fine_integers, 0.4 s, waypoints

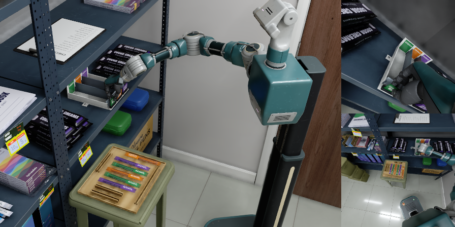R 638 -332 375, 3 -2 -100, 83 -56 4, 1, tips 15 36 124, 24 52 126, 6 53 125, -10 41 59, -22 41 53. Base. Camera 695 1293 1536, -16 -78 -61, -99 16 5
63812,-33171,37478,27456,14624,363,105,1500,3636,12446,2447,5225,12596,626,5258,12485,-1003,4136,5904,-2183,4073,5335,0,0,0

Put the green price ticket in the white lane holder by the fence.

63817,-33175,37417,27463,14634,364,756,1489,3364,12482,2398,5567,12588,622,5675,12545,-1006,3992,5902,-2158,4073,5323,-1,10,-2
